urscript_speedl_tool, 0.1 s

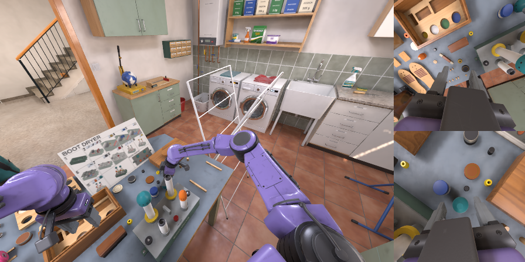R -186 667 460, -42 91 -6, -15 0 99, 68. L -339 476 167, 0 100 0, 97 0 26, 51. Base. Camera 744, 0 59 80, 100 0 0

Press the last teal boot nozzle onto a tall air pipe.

speedl(in_tool([0.000, 0.000, 0.000, 0.00, 0.00, 0.00]), a=5) # right
rq_move(72) # right
speedl(in_tool([-0.048, -0.139, 0.175, 0.07, 0.01, 0.18]), a=5) # left
rq_move(116) # left
set_base([0.000, 0.000, 0.00])
